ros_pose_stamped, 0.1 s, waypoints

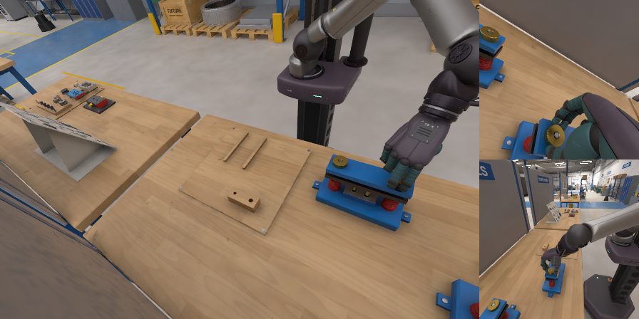R 504 410 135, 0 0 -100, 97 -26 0, 29, tips 15 23 125, 24 68 125, 6 68 126, -10 40 66, -21 39 60. Base. Camera 905 339 575, -48 -48 -73, -56 81 -17
pose: {position: {x: 0.5039, y: 0.4101, z: 0.1347}, orientation: {x: -0.794, y: -0.608, z: 0.000, w: 0.000}}
gripper: {position: 0.0294}
thumb: {thumb_x: 0.0149, thumb_y: 0.0233, thumb_z: 0.1246}
index: {index_x: 0.0241, index_y: 0.0679, index_z: 0.1254}
middle: {middle_x: 0.0063, middle_y: 0.0676, middle_z: 0.1261}
ring: {ring_x: -0.0098, ring_y: 0.0399, ring_z: 0.0658}
little: {little_x: -0.0214, little_y: 0.0387, little_z: 0.0596}
base: {forward: 0.0000, left: 0.0000, turn_left: 0.000}

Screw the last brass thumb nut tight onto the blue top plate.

pose: {position: {x: 0.5032, y: 0.4103, z: 0.1348}, orientation: {x: -0.795, y: -0.606, z: -0.001, w: 0.001}}
gripper: {position: 0.0114}
thumb: {thumb_x: 0.0174, thumb_y: 0.0521, thumb_z: 0.1149}
index: {index_x: 0.0218, index_y: 0.0559, index_z: 0.1215}
middle: {middle_x: 0.0054, middle_y: 0.0534, middle_z: 0.1194}
ring: {ring_x: -0.0098, ring_y: 0.0404, ring_z: 0.0633}
little: {little_x: -0.0209, little_y: 0.0392, little_z: 0.0571}
base: {forward: -0.0004, left: 0.0001, turn_left: 0.001}
